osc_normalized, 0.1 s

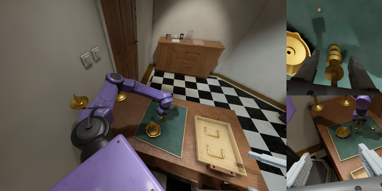R 373 -141 370, -13 83 -55, 97 21 9, 94. L 491 265 70, 0 0 -100, 100 -8 0, 58. Base. Head 48 46. Camera 104 59 739, 47 51 -72, 74 -67 0

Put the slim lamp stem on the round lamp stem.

[0.000, 0.000, 0.000, 0.000, 0.000, 0.000, -1.00, 0.005, -0.002, -0.006, 0.000, 0.000, 0.000, -0.23, 0.000, 0.000, 0.000, 0.000, 0.000]
